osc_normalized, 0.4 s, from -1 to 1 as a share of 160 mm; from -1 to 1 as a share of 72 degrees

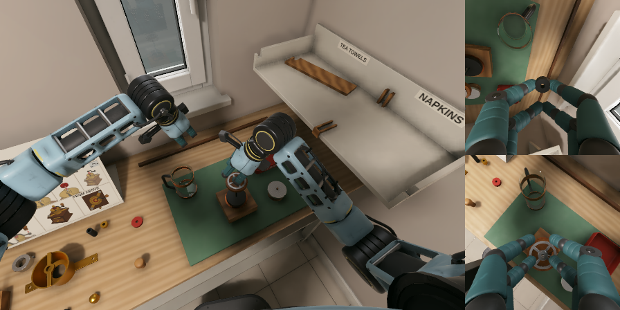R 464 -67 228, 23 35 -91, 83 -56 0, 19, tips 19 -18 131, 19 17 131, -19 18 131, -19 -18 131. L 587 61 278, 40 -13 -91, 80 53 28, 15, tips 18 15 131, 19 -15 131, -19 -6 128, -19 6 128. Base. Camera 127 -12 760, 59 -10 -80, -16 -99 0

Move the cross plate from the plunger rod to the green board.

[0.002, 0.004, -0.104, 0.014, -0.008, 0.036, 0.65, 0.000, 0.000, 0.000, 0.000, 0.000, 0.000, 0.000, 0.000, 0.000, 0.000, 0.000, 0.000, 0.000, 0.000, 0.000, 0.000, 0.000, 0.000, 1.00, 0.000, 0.000, 0.000, 0.000, 0.000, 0.000, 0.000, 0.000, 0.000, 0.000, 0.000, 0.000, 0.000, 0.000, 0.000]
